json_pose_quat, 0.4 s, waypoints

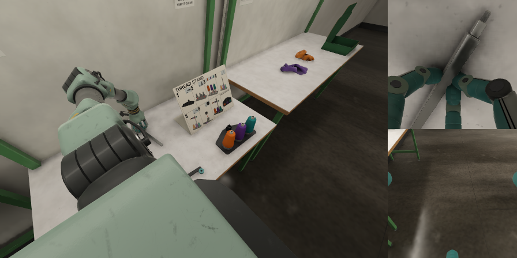R 461 -470 491, 94 -3 -34, -20 -86 -47, 142, tips 0 -82 147, 71 41 147, -71 41 147. L 194 723 15, 0 0 -100, 32 95 0, 6, tips 0 7 146, 17 -12 147, -6 -2 143. Base. Head 50 50. Camera 72 60 711, 41 49 -77, 77 -64 0
{"right": {"position": [0.461, -0.470, 0.491], "rotation": [0.138, -0.788, 0.226, -0.556], "gripper": 0.142, "thumb": [0.000, -0.082, 0.147], "index": [0.071, 0.041, 0.147], "middle": [-0.071, 0.041, 0.147]}, "left": {"position": [0.194, 0.723, 0.015], "rotation": [0.000, 0.162, 0.987, -0.001], "gripper": 0.006, "thumb": [0.000, 0.007, 0.146], "index": [0.017, -0.012, 0.147], "middle": [-0.006, -0.002, 0.143]}, "base": [0.000, 0.000, 0.000], "head": [0.873, 0.872]}

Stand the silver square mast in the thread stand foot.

{"left": {"position": [0.197, 0.719, 0.050], "rotation": [-0.001, 0.171, 0.985, 0.004], "gripper": 0.012, "thumb": [0.000, -0.012, 0.133], "index": [-0.012, 0.007, 0.126], "middle": [0.014, 0.008, 0.128]}}
